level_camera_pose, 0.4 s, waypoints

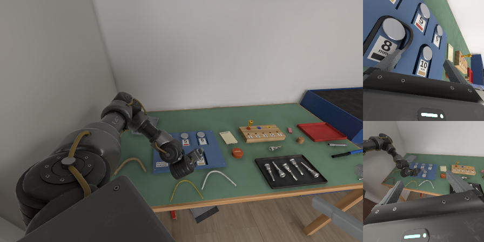R 280 251 141, -37 34 87, 89 -13 43, 110. L 54 619 526, 26 58 78, 80 -58 17, 110. Camera 1532, 0 60 80, 100 0 0
R570563285463534587589487543110 L513655382526558578580442517110

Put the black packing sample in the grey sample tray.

R570563286 L512653397526557578580442516110
